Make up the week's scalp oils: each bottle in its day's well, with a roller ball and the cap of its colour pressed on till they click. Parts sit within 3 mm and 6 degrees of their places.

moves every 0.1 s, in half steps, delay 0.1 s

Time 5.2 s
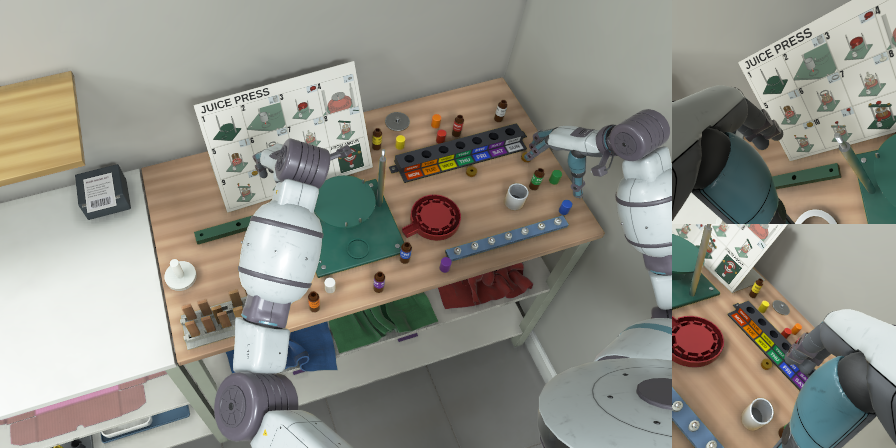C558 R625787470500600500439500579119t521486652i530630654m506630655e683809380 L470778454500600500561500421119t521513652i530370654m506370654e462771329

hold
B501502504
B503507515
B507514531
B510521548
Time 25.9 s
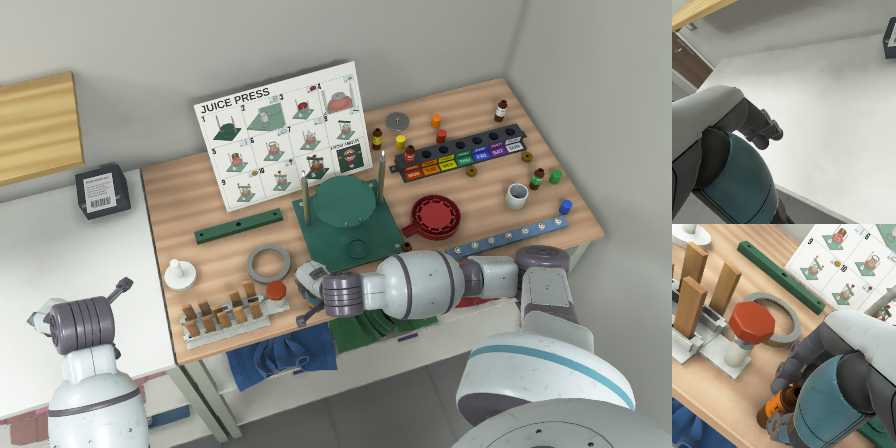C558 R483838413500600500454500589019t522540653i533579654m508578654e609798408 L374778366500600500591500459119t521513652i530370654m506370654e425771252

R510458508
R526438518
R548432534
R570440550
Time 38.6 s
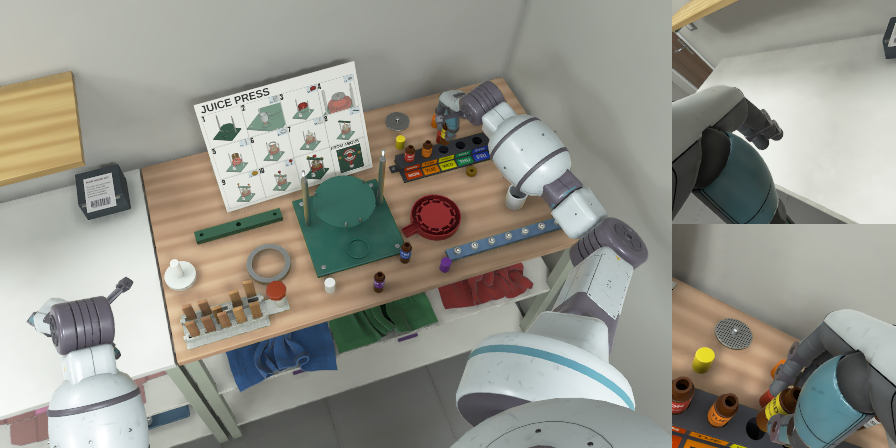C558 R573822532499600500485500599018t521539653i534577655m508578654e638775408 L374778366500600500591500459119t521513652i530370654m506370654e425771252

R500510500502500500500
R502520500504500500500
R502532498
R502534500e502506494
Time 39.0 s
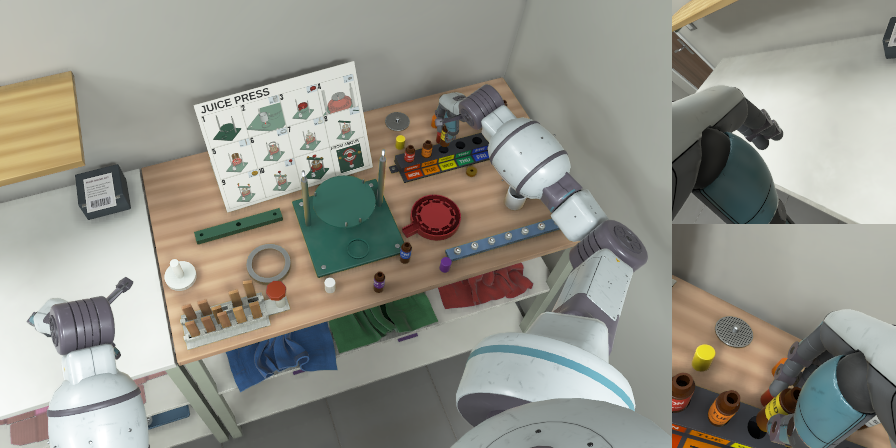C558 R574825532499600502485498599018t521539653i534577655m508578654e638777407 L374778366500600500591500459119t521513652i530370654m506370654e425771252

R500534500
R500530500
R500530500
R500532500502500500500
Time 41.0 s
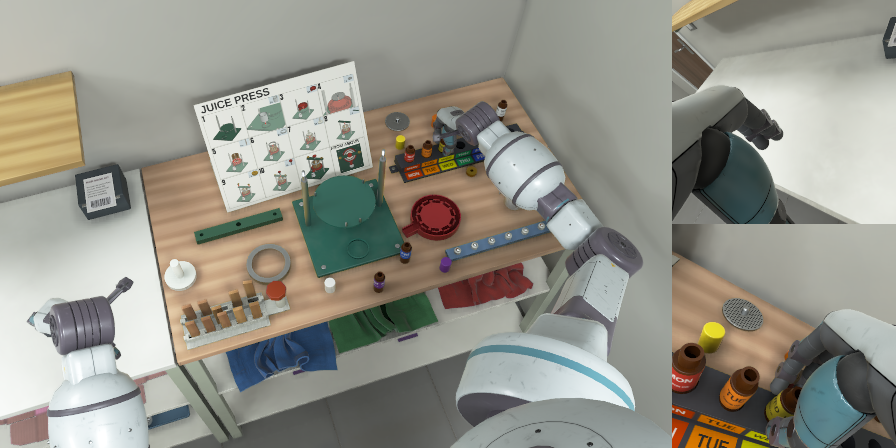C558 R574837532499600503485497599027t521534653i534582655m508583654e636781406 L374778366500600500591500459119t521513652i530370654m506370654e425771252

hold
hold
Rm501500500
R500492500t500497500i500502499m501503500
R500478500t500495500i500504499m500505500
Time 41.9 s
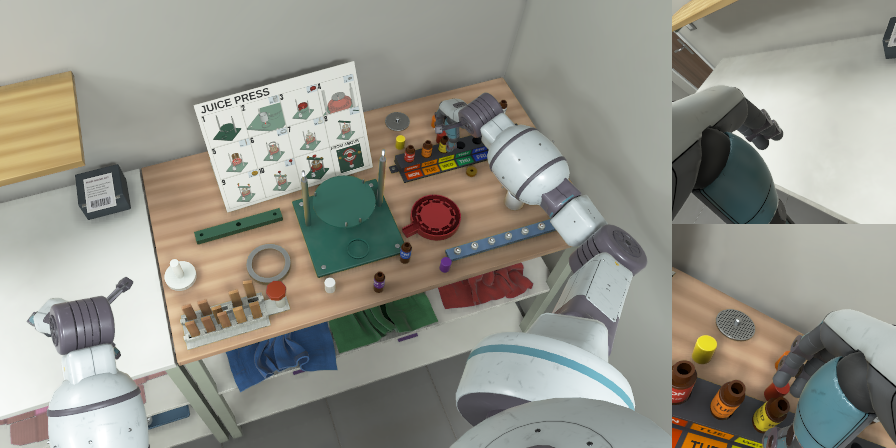C558 R575827532499600503486497599045t521525653i534591655m509590654e638779406 L374778366500600501591500459119t521513652i530370654m506370654e425771252

R572466468498504500500e544500464
R592488458498506500500e550512448
R602498454498506500500e554516436
R606502452498508500500
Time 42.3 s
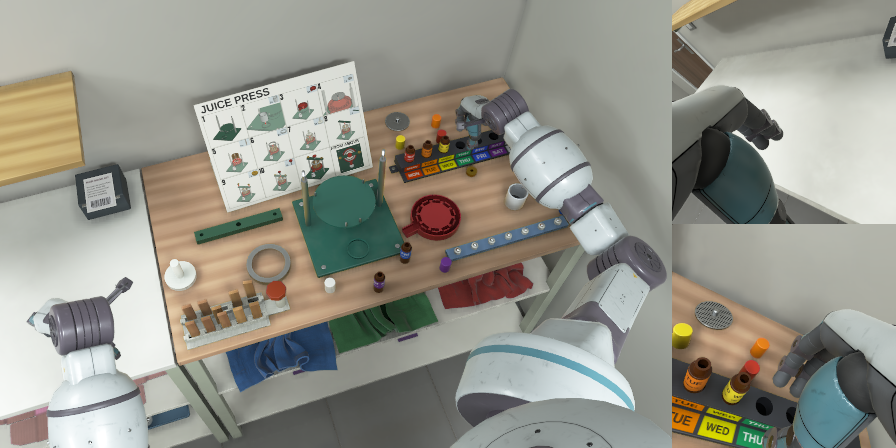C558 R592820524499600502490498599045t521525653i534591655m509591654e648780396 L374778366500600501591500459119t521513652i530370654m506370654e425771252

R606502454498508500500
R604502452498508498500
R604500454498506498500
R604502452496506498500e544500438
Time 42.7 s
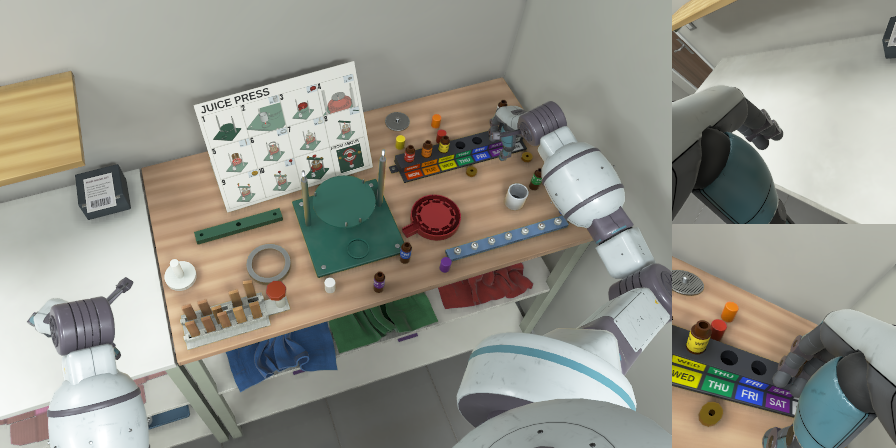C558 R613820515500600502495498600045t521525653i534591655m509591654e657784383 L374778366500600501591500459119t521513652i530370654m506370654e426771252

R602504454496506500500
R594506458498506500500
R574510468
R552522478500504500500
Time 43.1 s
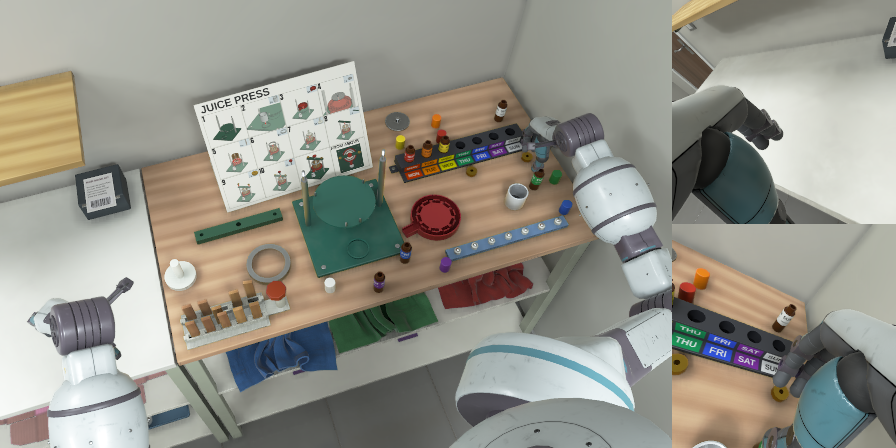C558 R630820507500600501498499600045t521525653i534591655m509590654e663784374 L374778366500600501591500459119t521513652i530370654m506370654e425771252

R528526488
R512522496
R502512500
hold
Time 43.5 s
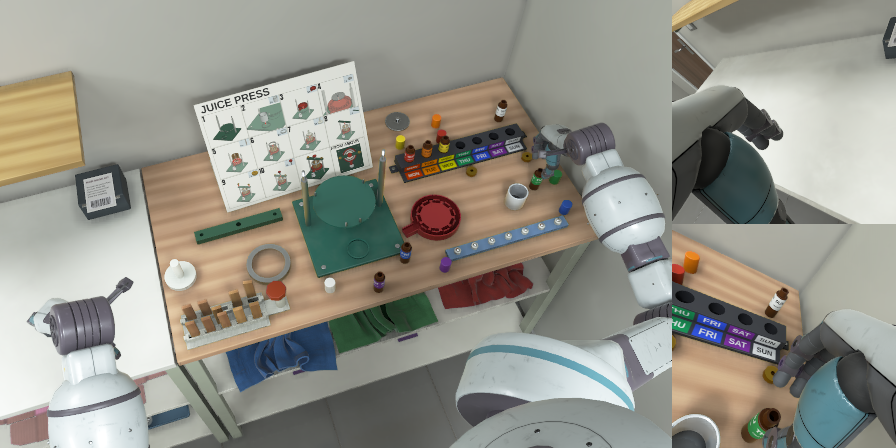C558 R636825505499600501499499600045t521525653i534591655m509591654e664786369 L374778366500600501591500459119t521513652i530370654m506370654e425771252

hold
hold
R500518498
R502536498
R502552498
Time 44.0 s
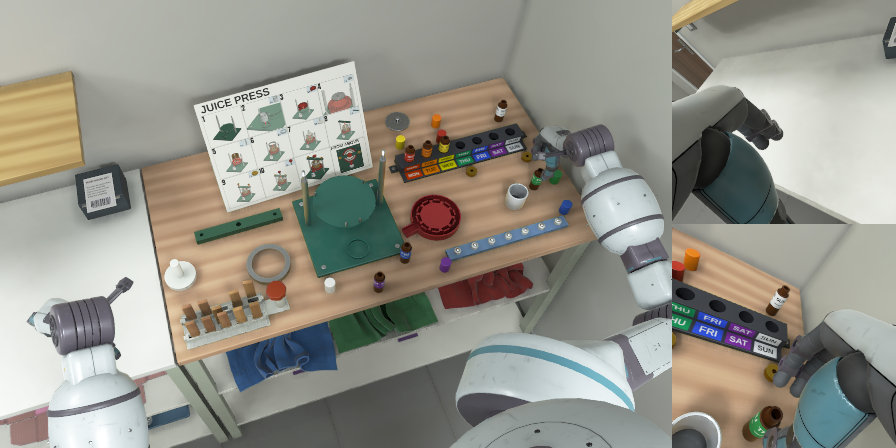C558 R636827504500600501499499600045t521525653i534591655m509591654e664786369 L374778365500600501591500459119t521513652i530370654m506370654e425771252

R500552500
R500544500
R500530500
R500514500
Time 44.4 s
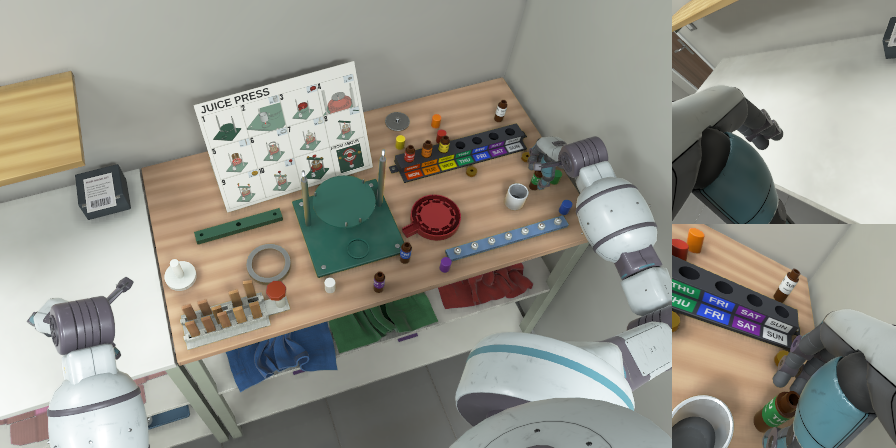C558 R636837505500600500499500600045t521525653i534591655m509591654e662790367 L374778366500600500591500459119t521513652i530370654m506370654e425771252

hold
hold
Rt501503500i500497500m500498500
Rt501506500i500494500m500495500
Rt501509500i500491500m500492500
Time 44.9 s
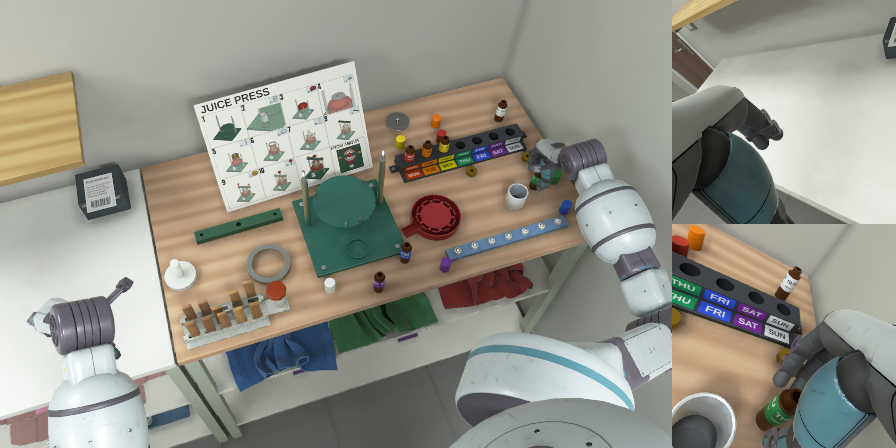C558 R636838504500600501499499600044t521526653i534590655m509590654e662790367 L374778365500600501591500459119t521513652i530370654m506370654e425771252

Rt500511500i500490500m500490500
Rt500510500i500494500m500489500
Rt500504500i500494500m500495500
Rt500498500i500498500m500499500
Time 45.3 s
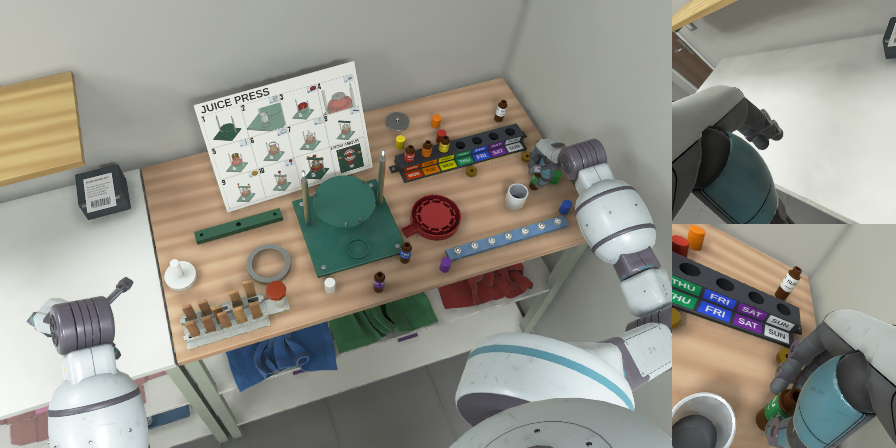C558 R636838504500600501499499600021t522537653i534579655m509579655e662790367 L374778366500600500591500459119t521513652i530370654m506370654e425771252

Rt500503499i499497499m500499499
Rt501509497i499496498m500496498
Ri499497499
Ri499496499
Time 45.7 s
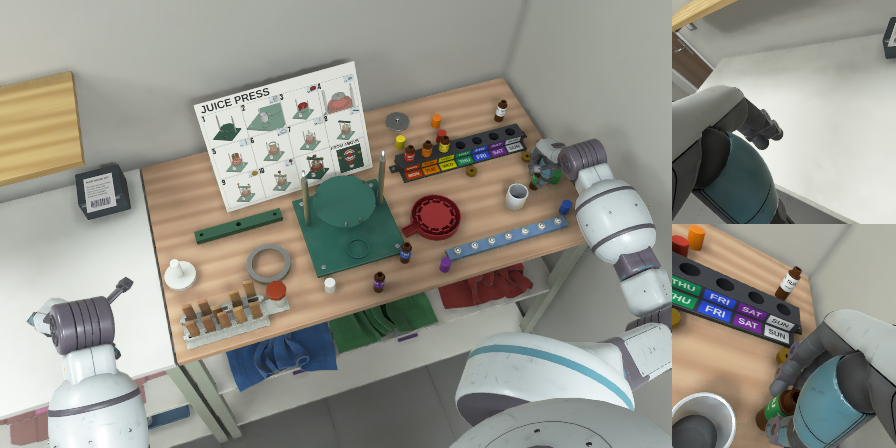C558 R636838504500600501499499600020t522538653i534577654m509578654e662790367 L374778366500600500591500459119t521513652i530370654m506370654e425771252

hold
Rt500507499m499496499
hold
hold
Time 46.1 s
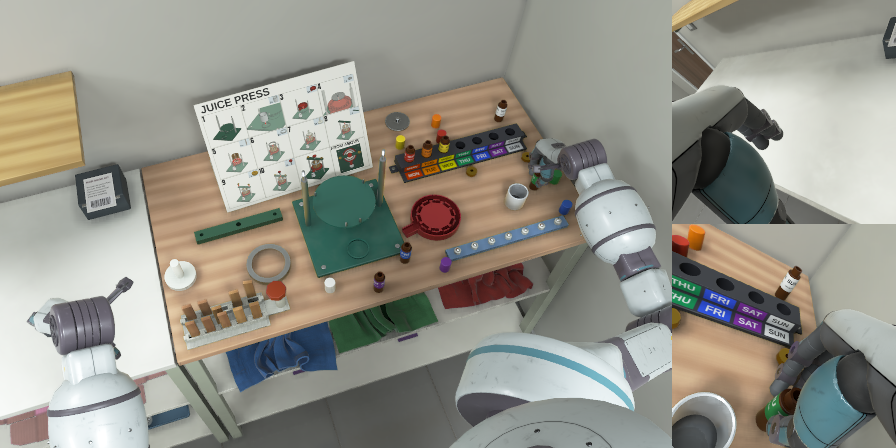C558 R636838504500600501499499600019t522538652i533577655m509578654e662790367 L374778366500600500591500459119t521513652i530370654m506370654e425771252

hold
R498486502
R492470506
R470458522t501508498m500496498
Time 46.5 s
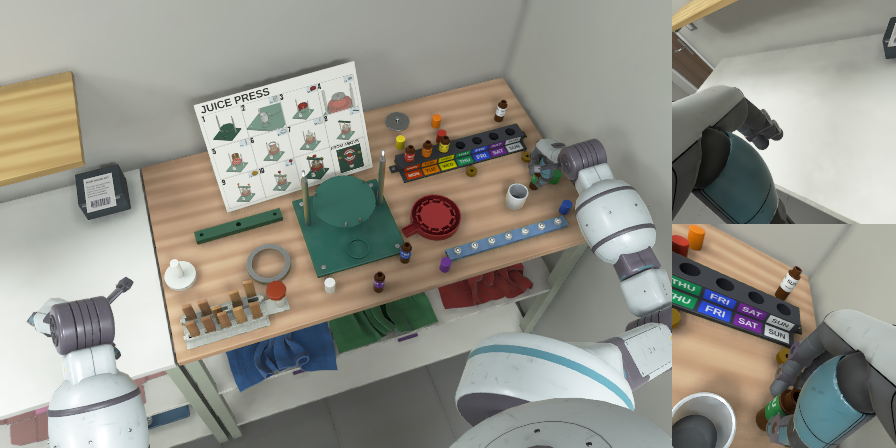C558 R636836505500600501499499600019t521538653i533577655m508578654e662790368 L374778366500600500591500459119t521513652i530370654m506370654e425771252

R446456540i500496499e486480554
R422460560t501509498i500495499e476474578
R412468568498500498500t501510497m500495498
R408472572t500509498m500496499
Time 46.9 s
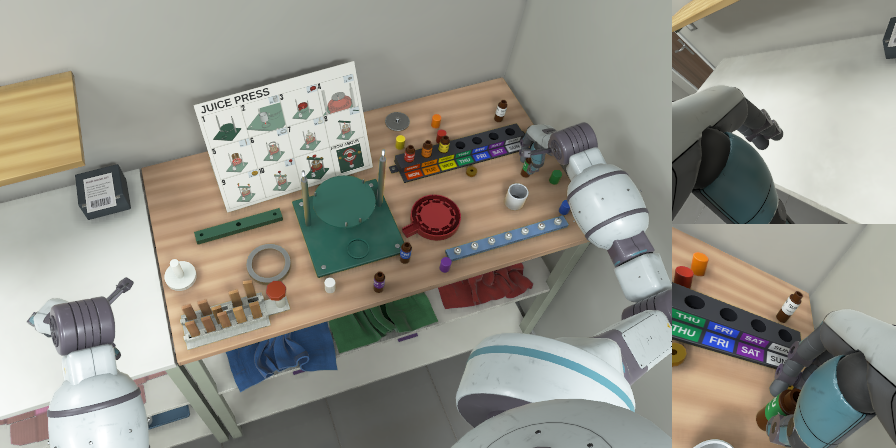C558 R627829511500600500499500600019t521538653i534577655m509577654e660786376 L374778365500600500591500459119t521513652i530370654m506370654e425771252

R408474572t501510497m500495498
R406472566t501511497i499494498
R402468560
R406470550t501512497i499493498m500493498
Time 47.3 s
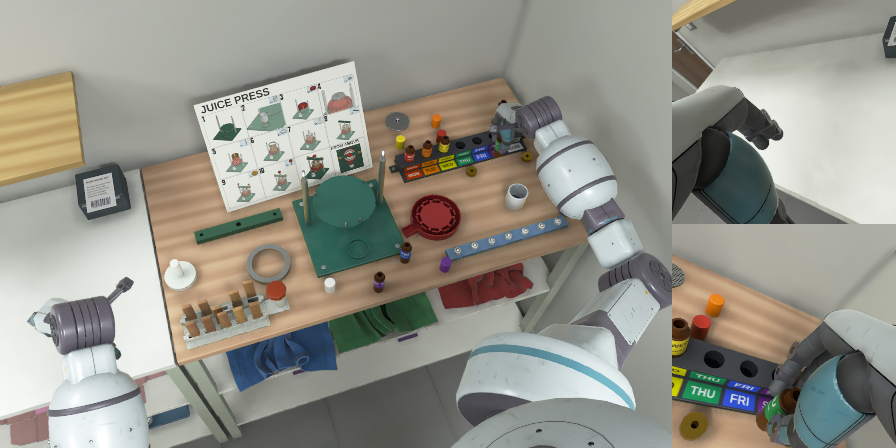C558 R608824526500600499499501600018t521538653i534577655m509578654e650782394 L374779366500600500591500459119t521513652i530370654m506370654e425771252

R412474544e460470556
R430488534
R450498524
R474508512
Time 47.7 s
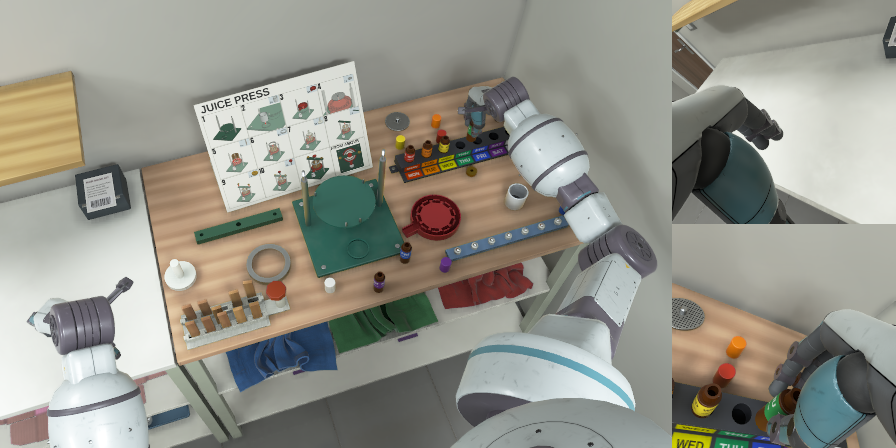C558 R589819535501600499500501600018t521538653i534576655m509577654e639775407 L374778366500600500591500459119t521513652i530370654m506370654e425771252

R488508506t501511498i499495499m500495498
Rt501508498i499496499m500496498
R500502500
hold
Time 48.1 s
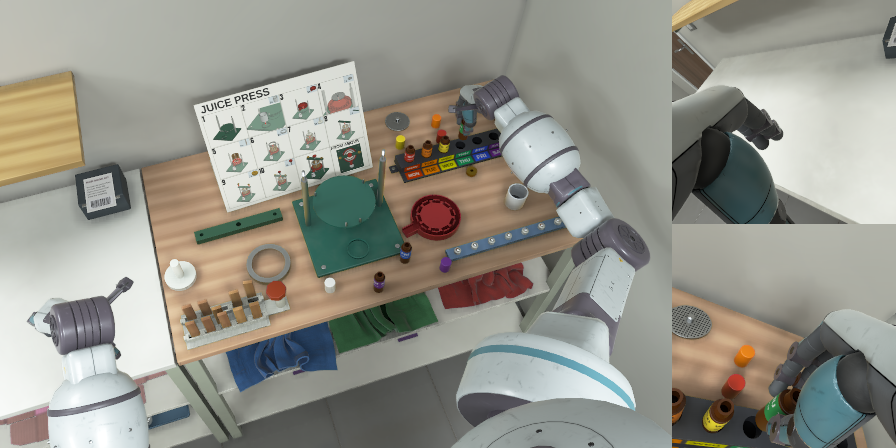C558 R587821536500600500499500600019t521538653i534576655m509577654e638775408 L374778366500600500591500459119t521513652i530370654m506370654e425771252

hold
R498514500
R498526500
R500536500
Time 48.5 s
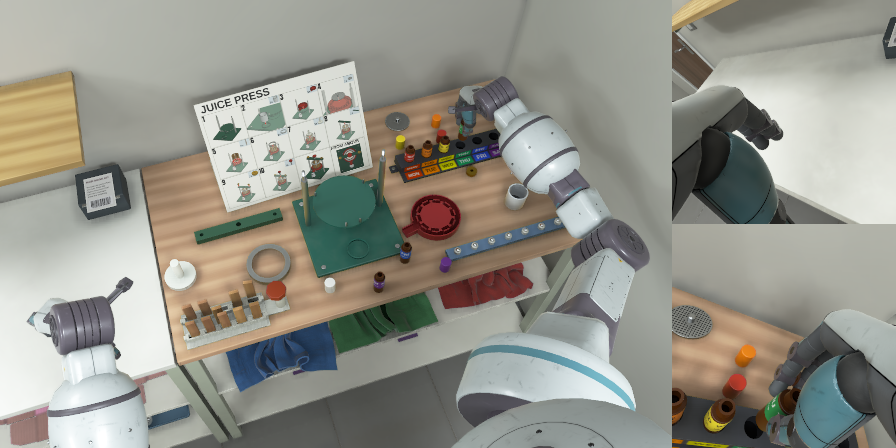C558 R586822536500600500499500600019t521538653i534576655m509577654e638776408 L374778365500600501591500459119t521513652i530370654m506370654e425771252

R500536502
R500532500
R500530500
R500530500502500500500
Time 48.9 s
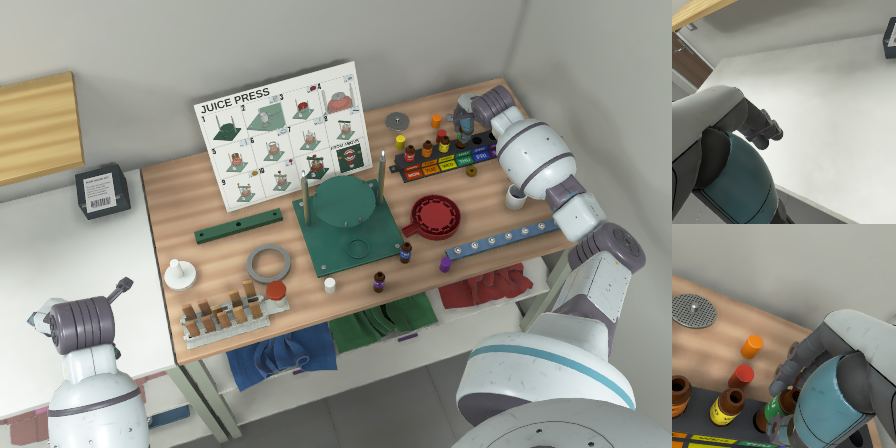C558 R586829536500600500499500600019t521538653i534576655m509577654e637778407 L374778366500600500591500459119t521513652i530370654m506370654e425771252

R500532500
R500530500
R500524500
R500514500e502498500
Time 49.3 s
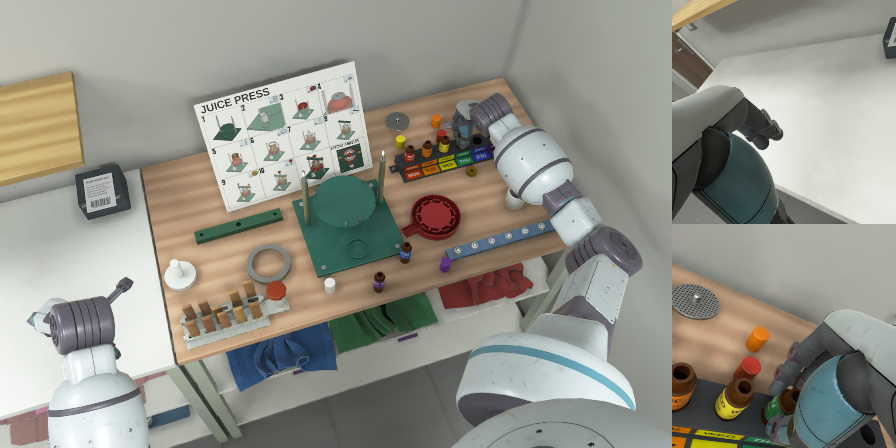C558 R586835536500600500499500600019t521538653i534576655m509577654e636780406 L374778366500600500591500459119t521513652i530370654m506370654e425771252

hold
Rt502510498i499495499
hold
Rt502511497m500495498
R500504500t501505499i499497499m500497499
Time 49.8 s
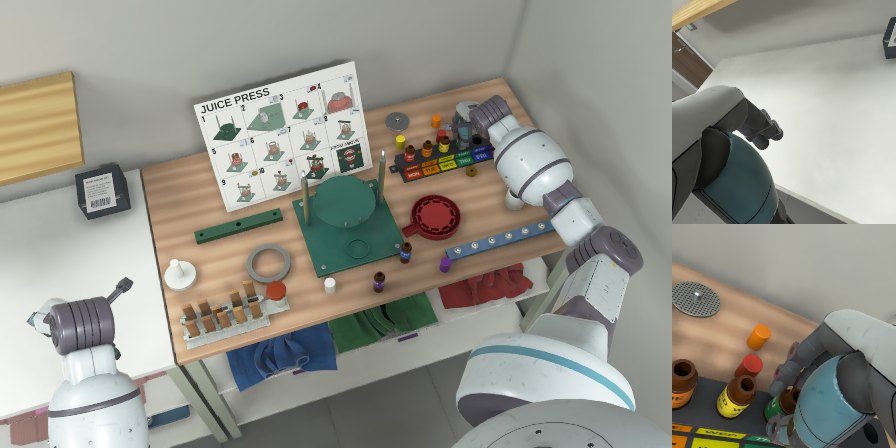C558 R586836536500600500499500600019t521538653i534576655m509577654e636780406 L374778365500600501591500459119t521513652i530370654m506370654e425771252

Rt499500500i500500499m499500500
Rt500499500i500501500m500501500
Ri500501500m500501500
Rt500499500i500501500m501501500
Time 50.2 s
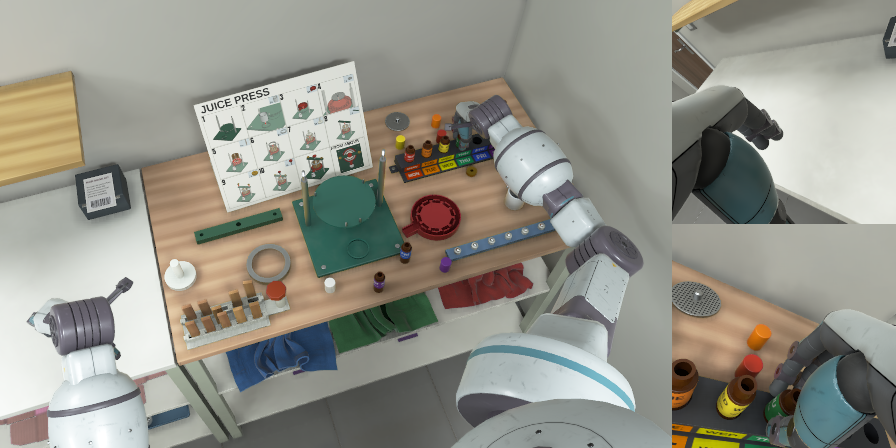C558 R586836536500600500499500600022t521536653i534578655m509578654e636780406 L374778365500600500591500459119t521513652i530370654m506370654e425771252

Rt500499500i500501500m500502500
Rt500495500i500506500m500506500
Rt500493500i500508500m500508500
Rt500495500m500505500
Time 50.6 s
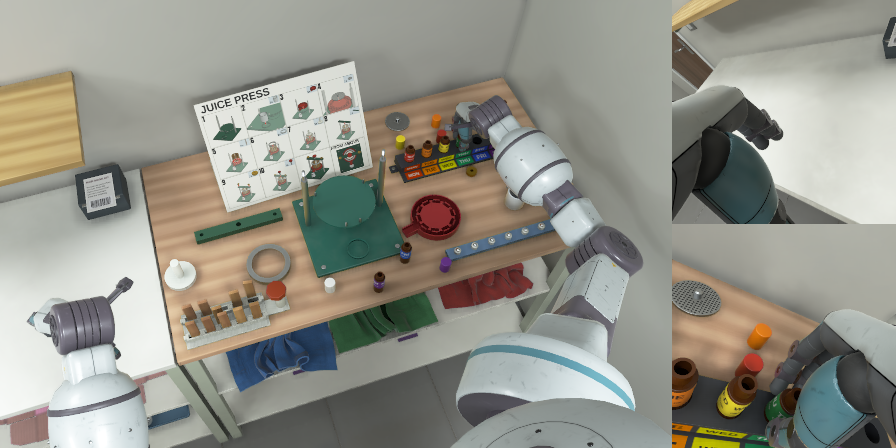C558 R586837536500600500499500600028t521533653i534581655m509582654e636780406 L374778366500600500591500459119t521513652i530370654m506370654e425771252

hold
hold
Ri499500500
R500492500t501497500i499503500m500503500
R500480500t501495500i500505500m500505500
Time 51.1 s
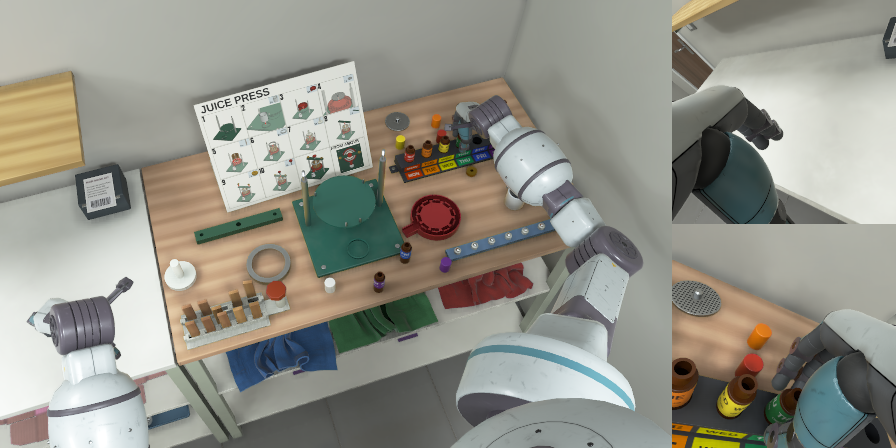C558 R586836536500600500499500600037t521529653i534586655m509586654e636780406 L374778366500600500591500459119t521513652i530370654m506370654e425771252

R500456498i500504500
R498432492
R488418476
R474422450
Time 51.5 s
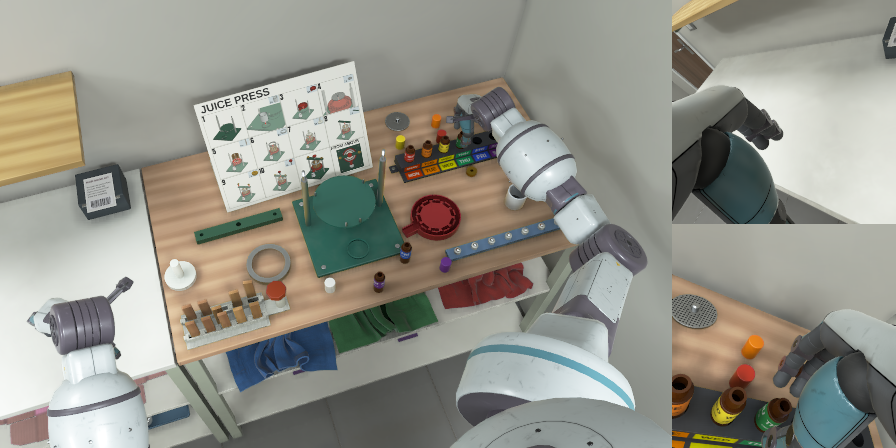C558 R586824535500600501499499600045t522525653i534590655m509591654e639778406 L374778366500600501591500459119t521513652i530370654m506370654e425771252

R462436426
R456452412e528512468
R452466406e524516468
R450476400e522516468
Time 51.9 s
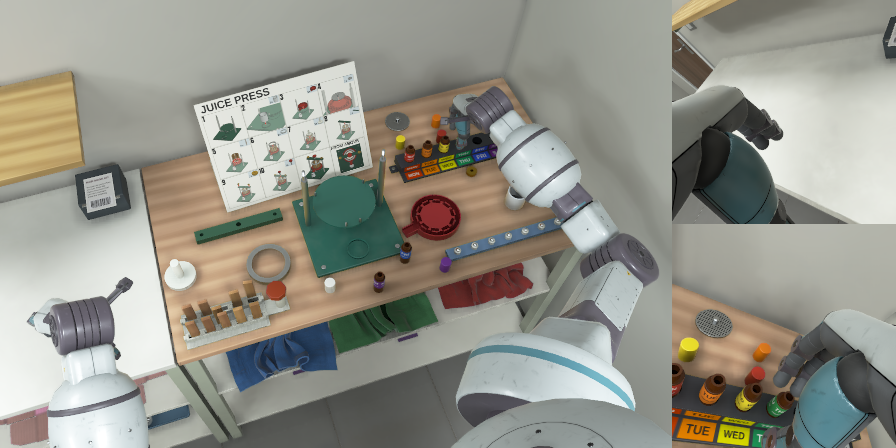C558 R577813519500600502500498600045t522525653i534590655m509591654e644780400 L374778365500600501591500459119t521513652i530370654m506370654e425771252

R448486398e518518468
R446488400e514522468
R446496398e510520472
R448504396e510520472
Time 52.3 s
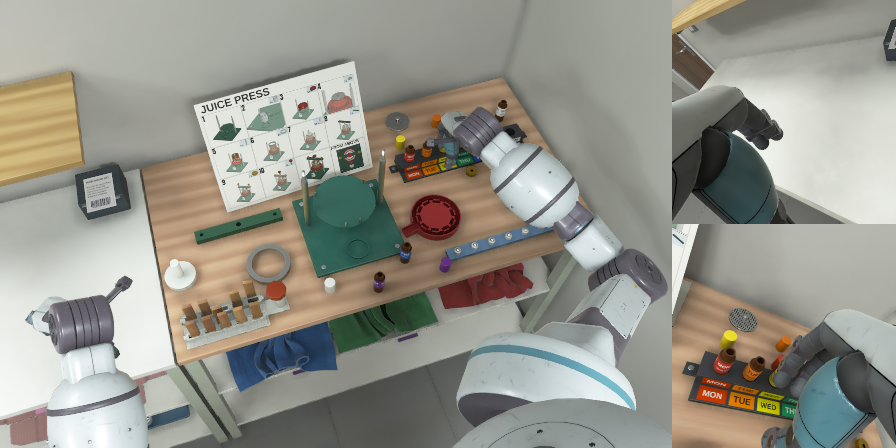C558 R568811498500600501500499600045t522525653i534590655m509591654e648785393 L374779365501600500591500459119t521513652i530370654m506370654e425771252

R444502398e506518476
R446506398e504518478
R448514398e502520478
R448516400e502518480
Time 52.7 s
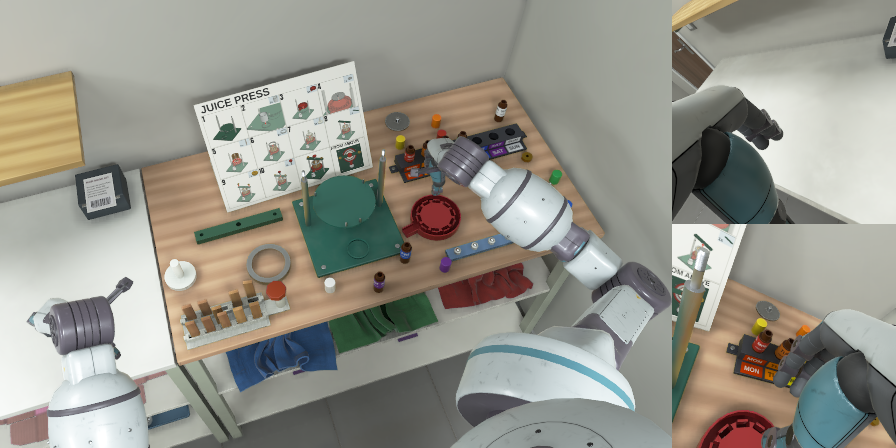C558 R557812478500600501500499600045t522525653i534590655m509591654e649789388 L374779365500600500591500459119t521513652i530370654m506370654e425771252

R448520400
R450528400
R452534406
R454536416e492518488
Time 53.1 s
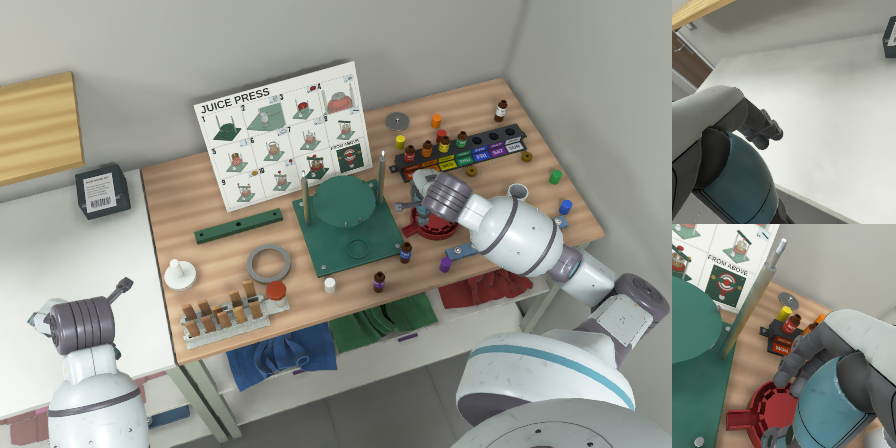C558 R547816458500600501500499600045t522525653i534590655m509591654e648793384 L374778365500600500591500459119t521513652i530370654m506370654e425771252

R464538432e492514490
R474538452e496512490
R484530472
R492522484
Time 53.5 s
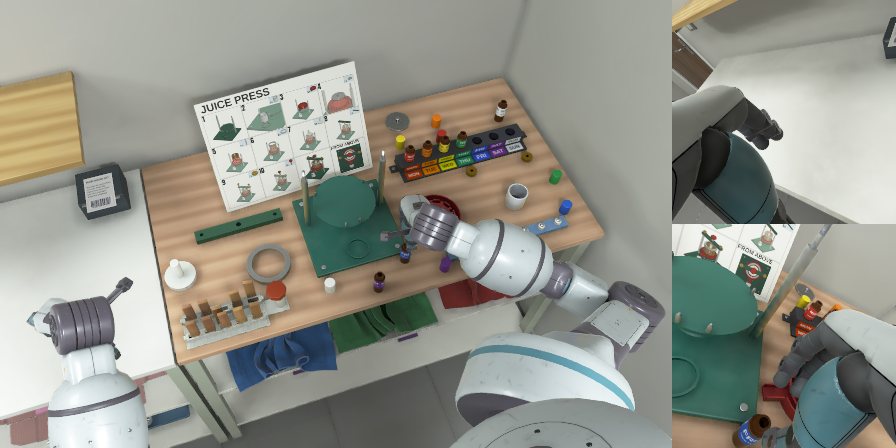C558 R542823448500600501500499600045t522525653i534590655m509591654e648795382 L374778365500600501591500459119t521513652i530370654m506370654e425771252

R496512492
hold
hold
hold
R502518500
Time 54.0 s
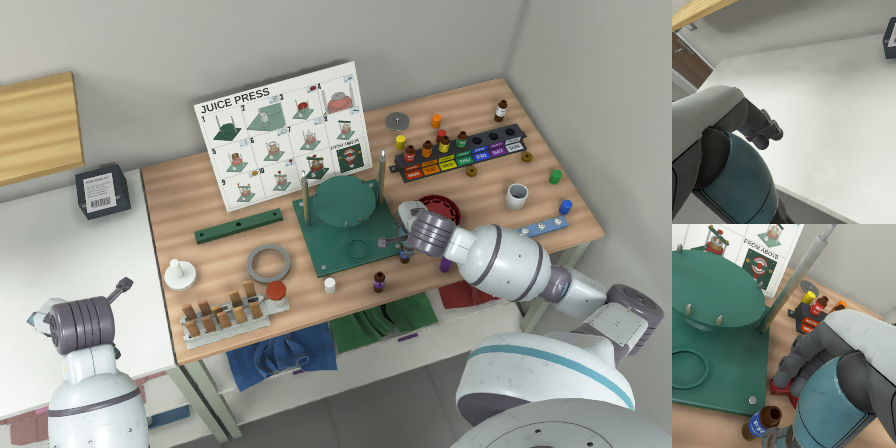C558 R541825447500600501499499600045t522525653i534590655m509591654e647796381 L374778366500600500591500459119t521513652i530370654m506370654e425771252

R502536500
R502552500
R500552502e504506486
R500544500
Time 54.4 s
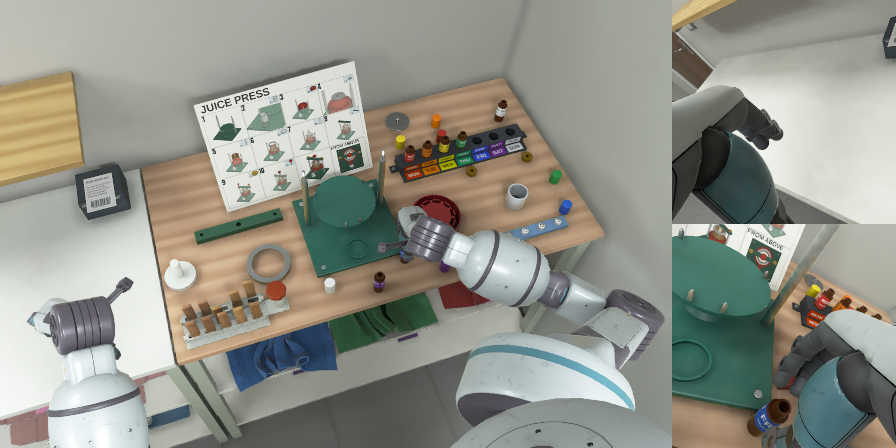C558 R541834447500600500499500600045t522525653i534590655m509591654e648798378 L374778365500600500591500459119t521513652i530370654m506370654e425771252

R500528500
R500516498
hold
hold
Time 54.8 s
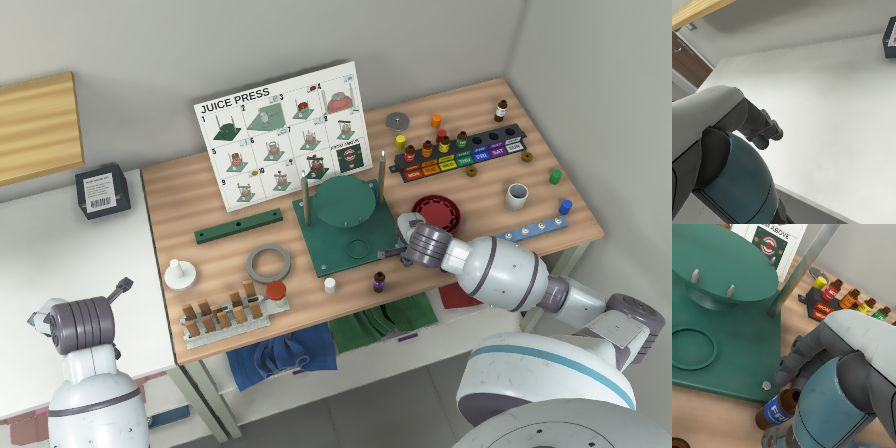C558 R541838447500600500499500600045t522525653i534590655m509591654e648799377 L374779366500600500591500459119t521513652i530370654m506370654e426771252

Rt500503500i500498500m500499500
Rt500506500i500494500m500495500
Rt500509500i500491500m500492500
Rt500511500i500489500m500489500
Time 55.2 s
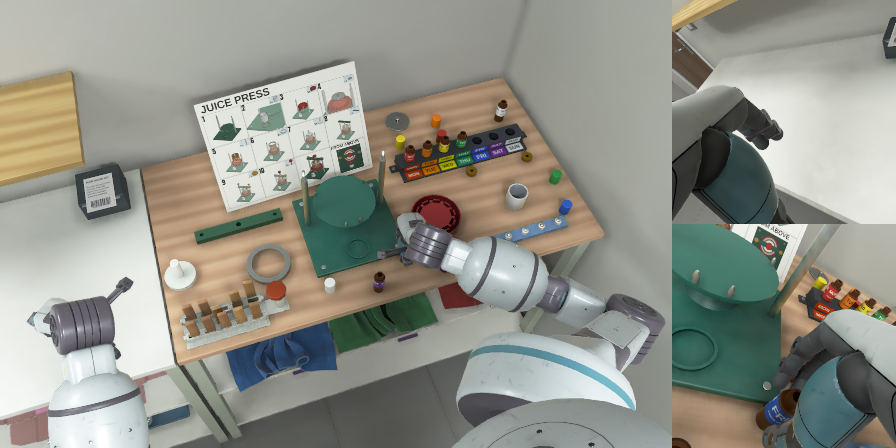C558 R541838447500600500499500600035t522530653i534585655m509587654e648799377 L374778366500600500591500459119t521513652i530370654m506370654e425771252

Rt500511500m500489500
Rt500503500i500494500m500495500
Rt500498500i500498500m499500500
Rt500503499i500497499m500499499
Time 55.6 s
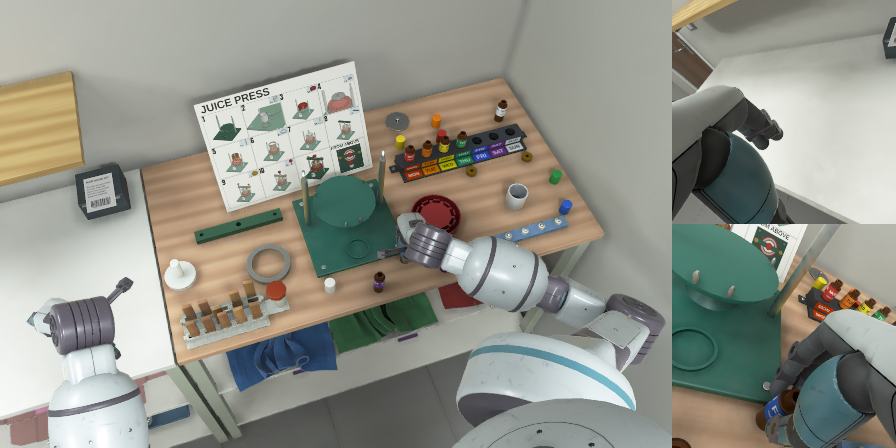C558 R541838447500600500499500600022t522536653i534577655m509579655e648799377 L374778365500600501591500459119t521513652i530370654m506370654e425771252

Rt501510497i499496498m500496498
Rt501509498
Rt500506498i499498499m500497499
Rt500507498i500497499
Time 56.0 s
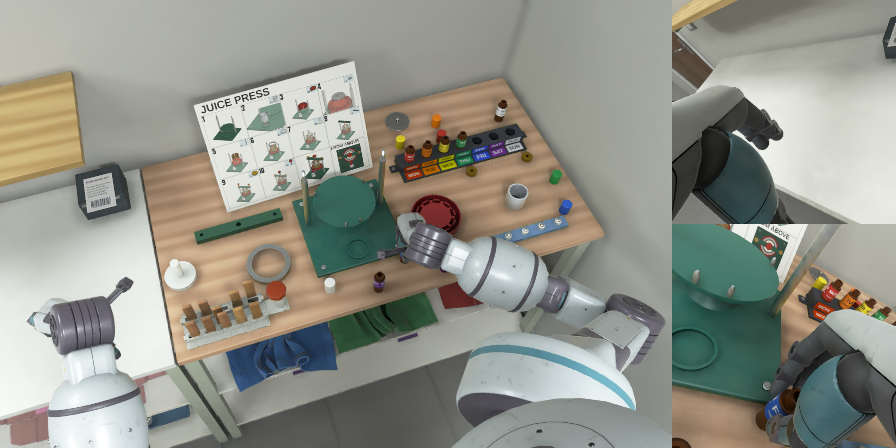C558 R541838447500600500499500600020t522538653i533577654m509578654e648799377 L374778366500600500591500459119t521513652i530370654m506370654e425771252

hold
Ri500496499m500496499
hold
hold
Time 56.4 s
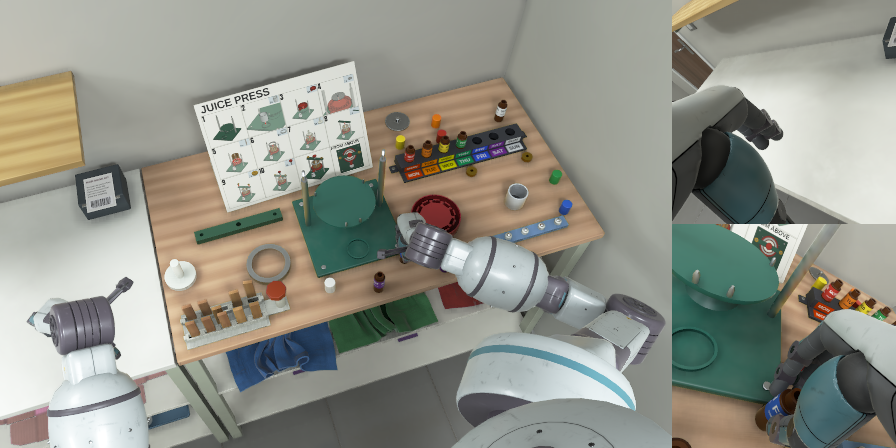C558 R541838447500600500499500600019t522538652i534577654m509578654e648799377 L374778366500600500591500459119t521513652i530370654m506370654e425771252

R500484502
R502466504
R510440512
R522424524e508476522
